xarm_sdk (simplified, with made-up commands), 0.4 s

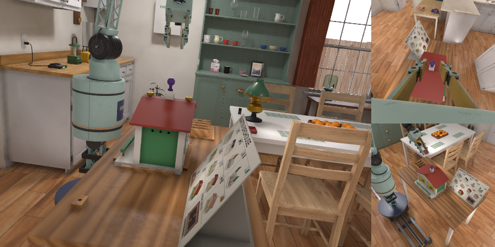R 459 -380 471, 7 -73 -68, -100 -7 -3, 46. Base. Camera 597 -1664 496, -4 96 -28, 99 8 11
arm.set_servo_cartesian([458.7, -380.0, 471.1, -177.8, -47.0, -87.6])
arm.set_gripper_position(220)
base.move(0.0, 0.0, 0.0)

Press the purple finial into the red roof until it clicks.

finish()
